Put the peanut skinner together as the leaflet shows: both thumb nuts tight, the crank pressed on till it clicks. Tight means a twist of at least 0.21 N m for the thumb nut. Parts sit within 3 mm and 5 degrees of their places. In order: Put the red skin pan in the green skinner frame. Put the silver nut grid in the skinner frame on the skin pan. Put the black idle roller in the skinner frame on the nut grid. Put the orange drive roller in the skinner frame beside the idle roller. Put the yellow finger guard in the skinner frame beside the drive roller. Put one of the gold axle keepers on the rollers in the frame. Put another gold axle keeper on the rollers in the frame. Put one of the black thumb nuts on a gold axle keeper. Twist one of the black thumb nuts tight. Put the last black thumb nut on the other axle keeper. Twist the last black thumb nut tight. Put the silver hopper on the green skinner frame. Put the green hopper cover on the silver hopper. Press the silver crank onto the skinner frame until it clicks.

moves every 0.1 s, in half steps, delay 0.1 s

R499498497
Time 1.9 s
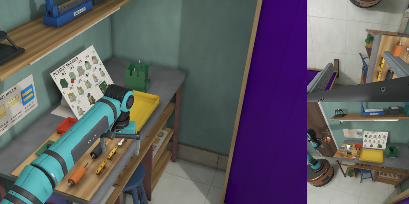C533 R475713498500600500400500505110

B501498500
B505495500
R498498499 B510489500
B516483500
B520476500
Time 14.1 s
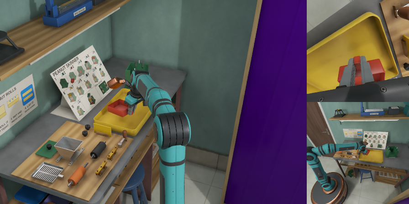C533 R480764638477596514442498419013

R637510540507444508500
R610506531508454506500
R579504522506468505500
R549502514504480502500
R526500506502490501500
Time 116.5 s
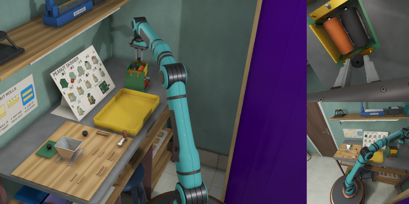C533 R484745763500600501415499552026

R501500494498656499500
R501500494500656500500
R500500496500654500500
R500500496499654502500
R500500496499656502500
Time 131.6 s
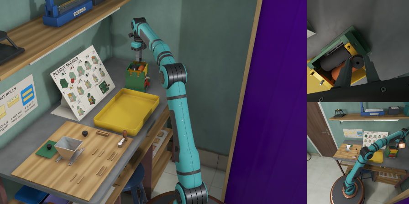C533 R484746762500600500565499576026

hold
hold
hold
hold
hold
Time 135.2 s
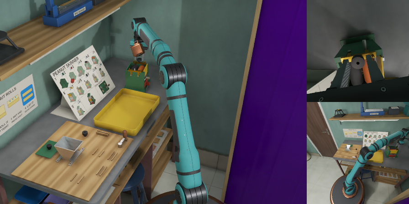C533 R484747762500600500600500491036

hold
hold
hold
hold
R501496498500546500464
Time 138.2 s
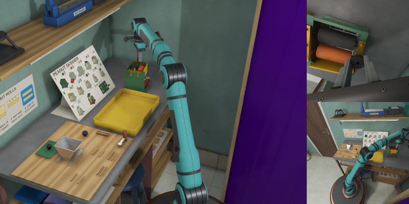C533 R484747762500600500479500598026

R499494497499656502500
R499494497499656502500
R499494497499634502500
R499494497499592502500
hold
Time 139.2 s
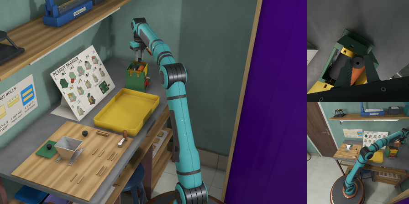C533 R484747762500600500585500552026

R501494498500406500500
R501496498500366500500
R503498499500350500500
R501498498500344500500
R502498496500344500500
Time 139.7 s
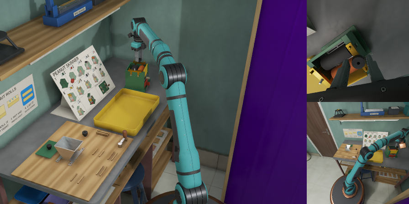C533 R484747762500600500545500589036

R502498496500342500500
R502498496500342500500
R504498497502342501500
R503496499502342501500
R503496499502342501500
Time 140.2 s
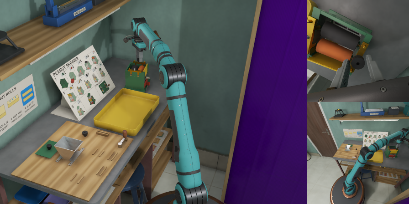C533 R484747762500600500446501584036

R501496498500342500500
R501498498500344500500
R502498496499344502500
R502496496499344502500
R504496497499342502500
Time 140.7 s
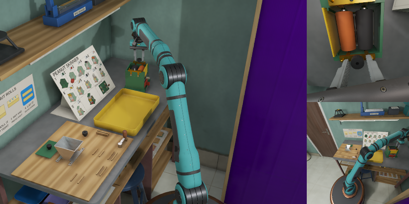C533 R484747762501600500400501496036

R503496499499342502500
R503498499499342502500
R501498498499342502500
R502498496499342502500
R502496496500342500500
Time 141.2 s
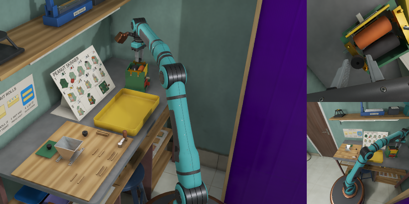C533 R484747762500600500453500412036

R502496496500342500500
R503496499500348500500
R501496498499384502500
hold
hold
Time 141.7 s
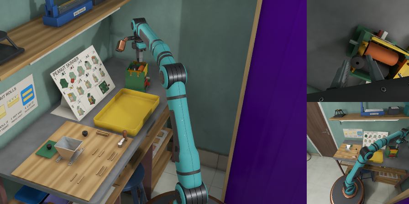C533 R484747762500600501549500413036

R501498498500490500500
hold
hold
R504496497
R504496497500506500464
R504496497500542500500
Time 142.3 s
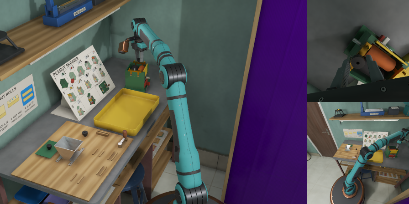C533 R484747762500600500561500420036

R501496498500588500500
R501496498500626500500
R502496496500648500500
R502496496500654500500
R502496496500658500500
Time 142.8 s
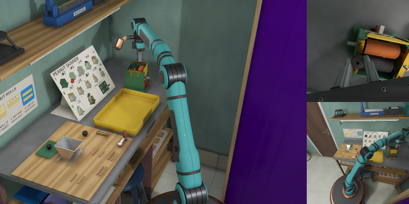C533 R484747762500600500512500401027

R502496496500658500500
R502496496500658500500
R502496496500658500500
R502496496500656500500
R502496496500658500500
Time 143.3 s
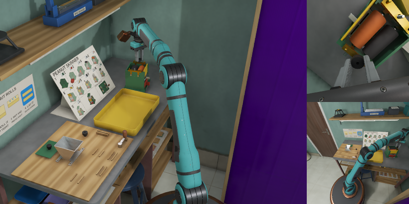C533 R484747763500600500415500448027

R502496496500658500500
R502496496500658500500
R500496496500658500500
R500496496500656500500
R500496496500658500500
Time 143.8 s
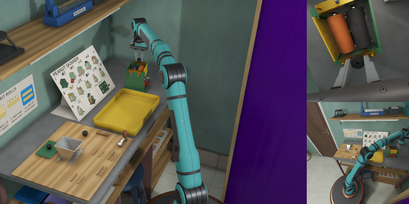C533 R484747763500600500412500547027

R500496496500646500500
R500496496500608500500
hold
R502496496500528500500
hold
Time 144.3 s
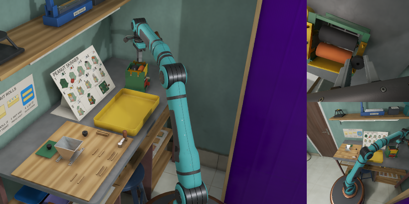C533 R484747762500600500466500594026

hold
hold
hold
R504496497500532500500
R504496497500562500500
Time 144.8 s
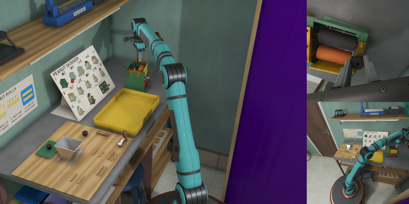C533 R484747762500600500471500596026

R504496497500590500500
R504496497500598500500
R502496496500576500500
R502496496500548500500
hold
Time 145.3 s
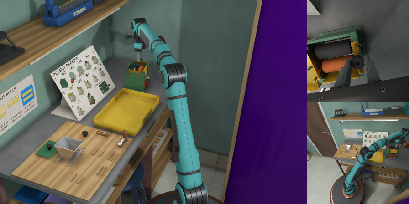C533 R484747762500600501520499598027

hold
hold
hold
R502496496499500502510
R502496496499500502509
hold
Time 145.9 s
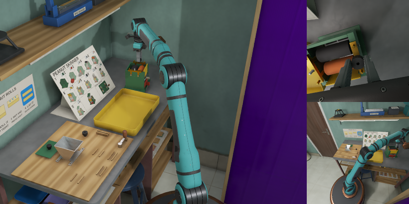C533 R484747762500600501526499597035

R503496499500500500500
hold
R501484498
R500470496
R497454487500496500500
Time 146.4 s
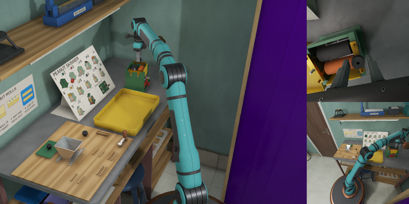C533 R484746762500600500526500597036

R492446476500490500500
R483452453500480500500
R470462431500468500500
R456482400500454500500
R444500376500442500514
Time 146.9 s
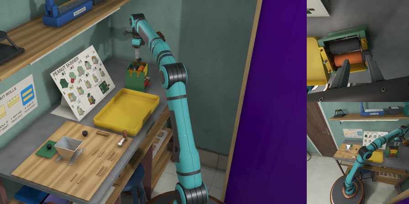C533 R481738756500600500515500599036

R437514354500434500500
R431522340500428500500
R429528334500426500500
R426530331500424500500
R426530331500424500500
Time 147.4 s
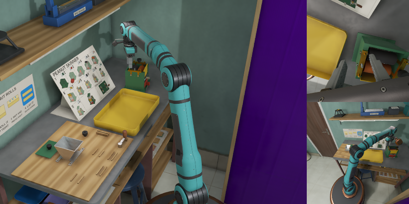C533 R469742728500600500471500596050

R426530331499422502500
R426530331499422502500
R426530331499424502500
R425530333499424502500
R426530331500424500500
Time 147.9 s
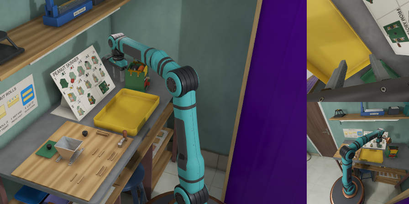C533 R455748696500600500428500570050

R425530333500424500500
R426530331500424500500
R425528333499424502500
R425530333497422501500
R425530333497422501500
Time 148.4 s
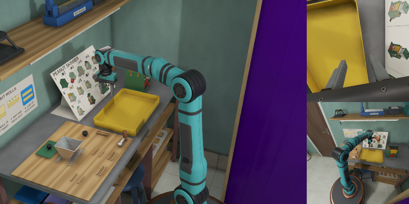C533 R441754664501600501403500526050

R423530332497422501500
R424530330499424502500
R425530333499426502500
R431534344499430502500
R438536361497438501500
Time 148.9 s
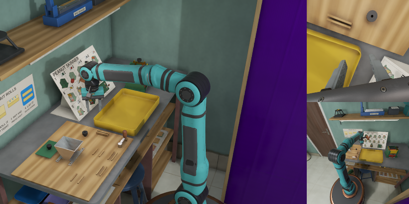C533 R428761633501600501403501476050

R449540387497448501500
R461544413497460501500
R474550440499474502500
R487552464499486502500
R493544483
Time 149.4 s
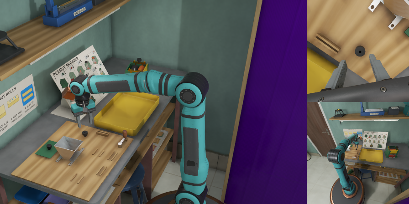C533 R419769614501600501415501448050

R499534493
hold
hold
hold
hold
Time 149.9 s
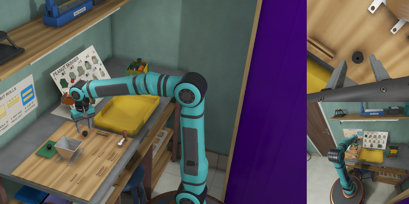C533 R419775612500600500416500446050

hold
R501500498
R501504498
R501510498
R501516498
R501520498
R501520498
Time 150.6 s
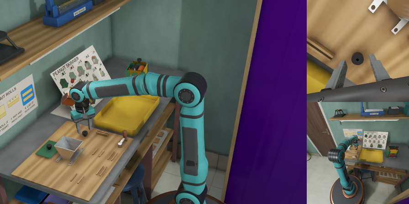C533 R419777612500600500416500446050

R501518498
R501512498
hold
R501502498
hold
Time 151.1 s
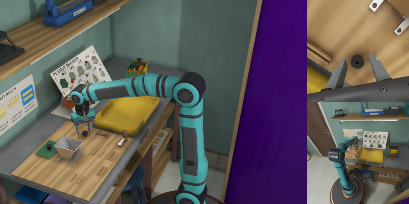C533 R419780612500600500416500446050

hold
hold
R503498499500500500460
R503498499500500500460
R503498499500500500460
R501498498500500500473
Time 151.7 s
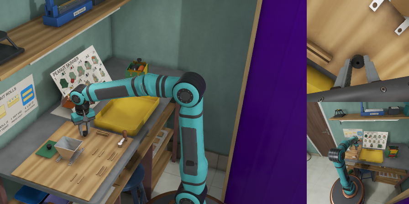C533 R419780612500600500416500446027

R501496498
R501488498
R503476499
R506460505500496500500
R513448518500490500500
R524444541500482500500
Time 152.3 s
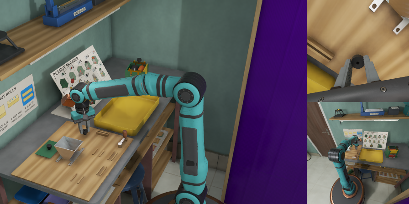C533 R419777613500600500416500446026

R535442564500472500500
R551446595500462500500
R563446619500450500500
R574450638500442500500
R581452650502436501500
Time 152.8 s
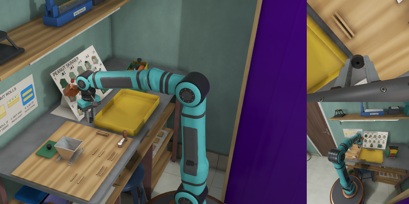C533 R426767628500600499430500429026

R585452657502434501500
R586454658503434499500
R586452659503434499500
R586454659501434498500
R585454661501432498500
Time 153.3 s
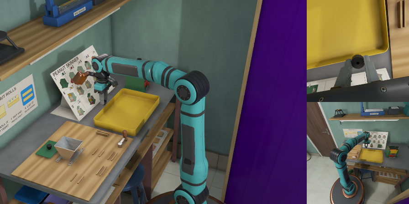C533 R441759658500600500466499406026

R586454662501432498500
R587454660502432501500
R587454660502432501500
R587454660502434501500
R586454662501434498500
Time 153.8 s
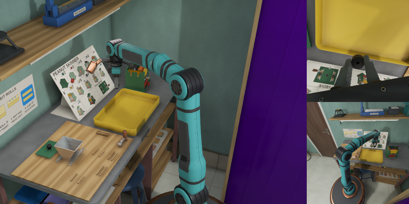C533 R456750689499600499511500401026

R585454661501434498500
R584454658501434498500
R580460648501438498500
R572466633501444498500
R560474608503454499500
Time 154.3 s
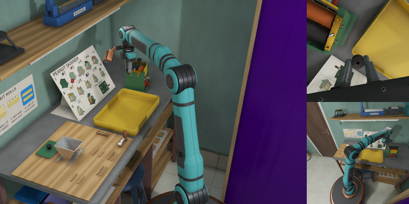C533 R472742722499600499554500416026

R545484583503464499500
R531494554503476499500
R518502531
R509506513
R504504504
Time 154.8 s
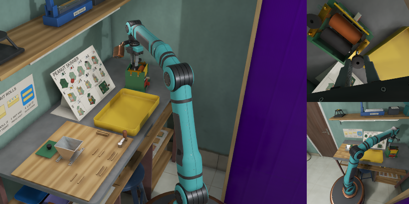C533 R478741733500600500567500426026

R503502499
hold
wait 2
R501498498
R503500499
R503508499
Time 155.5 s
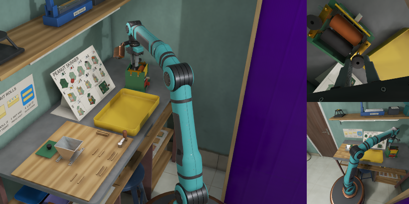C533 R478741734500600500567500426026

R503514499
R503516499
R501514498
R501510498
hold
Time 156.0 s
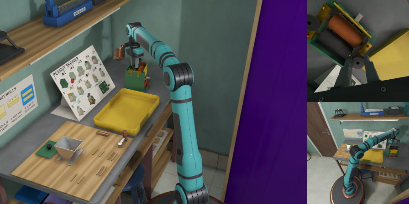C533 R478745734500600500567500426026

hold
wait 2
R502498496
R502500496
R502504496
R501506498500506500500
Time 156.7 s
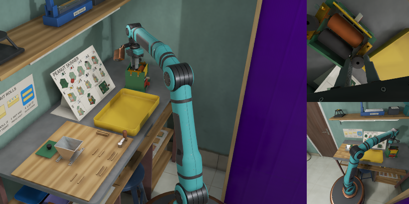C533 R478745734500600500567500426026

R501504498500546500500
R501502498500592500500
R501502498500630500500
R501502498500648500500
R502502496500656500500
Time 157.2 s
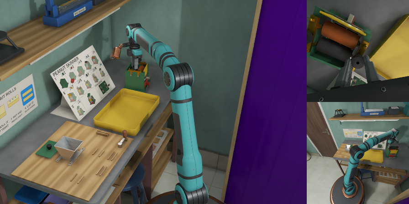C533 R478746734500600500538500408026

R502502496500658500500
R502502496500660500500
R502502496500658500500
R502502496500660500500
R502502496500658500500
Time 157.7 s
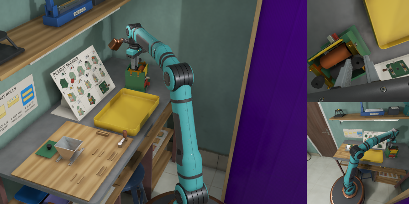C533 R478746734500600500441500420026

R502502496500660500500
R502502496500660500500
R502502496500660500500
R500502496500660500500
R500502496500658500500
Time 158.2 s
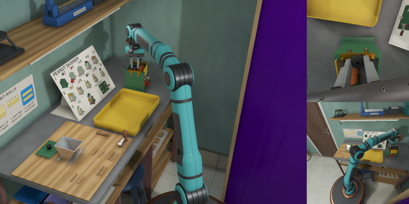C533 R478746734500600500401500511026

R500502496500658500500
R500502496498658499500
R502502496498660499500
R501502498498660499500
R501502498498660499500
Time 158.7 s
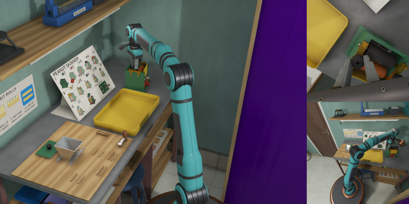C533 R478746734500600500469499595026

R501502498498660499500
R499502497498660499500
R499502497500654500500
R499502497500618500500
R501502498499572502500
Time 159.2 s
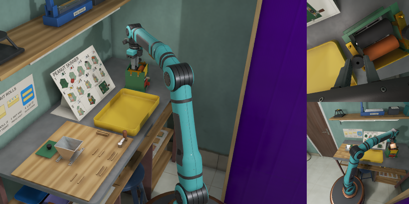C533 R478746734500600500566499576026

hold
hold
hold
hold
R499502497500456500510
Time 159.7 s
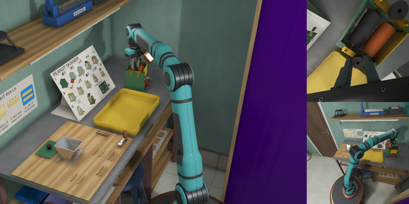C533 R478746734500600500580500560026

R499502497500410500500
R501500498500370500500
R504496497500352500500
R504494497500346500500
R502496496500346500500
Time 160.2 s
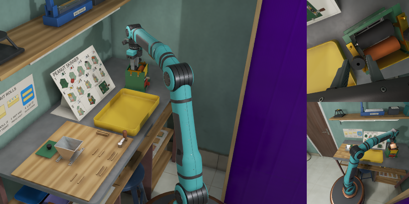C533 R478746734500600500539500592036

R501496498500346500500
R502496496500346500500
R501496498502344501500
R502496496501344503500
R502496496501344503500
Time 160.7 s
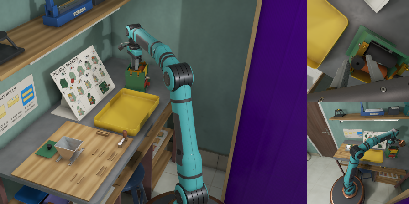C533 R478746734501600499442501581036

R504496497499346502500
R503496499500346500500
R503496499502346501500
R501496498502346501500
R502496496501344503500
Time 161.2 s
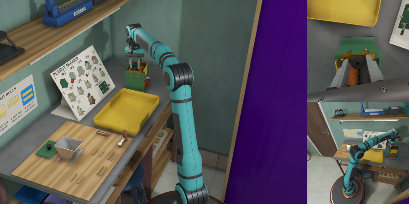C533 R478746734501600500400501492036

R502496496499344502500
R501496498499344502500
R503496499499346502500
R503496499499346502500
R503496499500346500500
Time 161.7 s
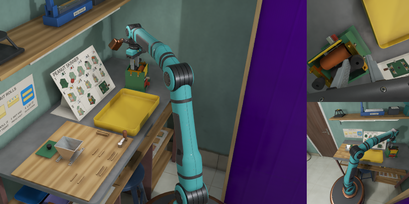C533 R478746734500600500455500411036

R501496498500346500500
R501496498500346500500
R502496496500344500500
R502496496500344500500
R502496496498344499500
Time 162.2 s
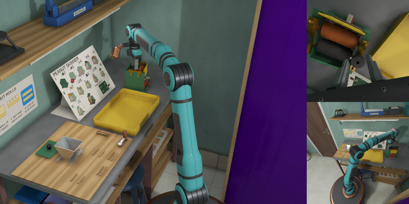C533 R478746734500600500552500415036

R501496498498346499500
R501496498498346499500
R503498499500366500500
R503498499500408500500
hold
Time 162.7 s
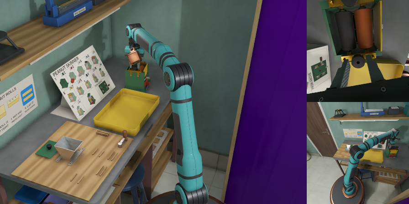C533 R478746734500600500600500499036

R501496498
hold
R502496496
hold
R502498496500520500464
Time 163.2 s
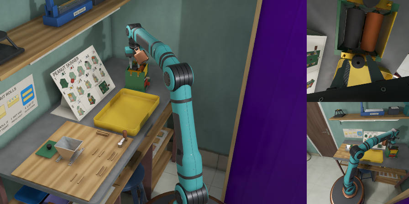C533 R478746734500600500598500520036

R501498498500564500500
R501496498500606500500
R501496498500636500500
R501496498500650500500
R501496498500654500500
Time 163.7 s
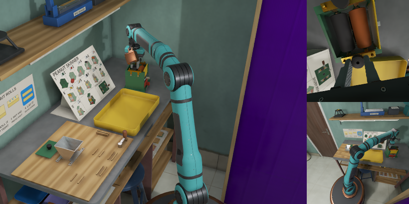C533 R478746734500600500591500459026

R501496498500656500500
R501496498500654500500
R501496498500654500500
R502496496500654500500
R502496496500656500500
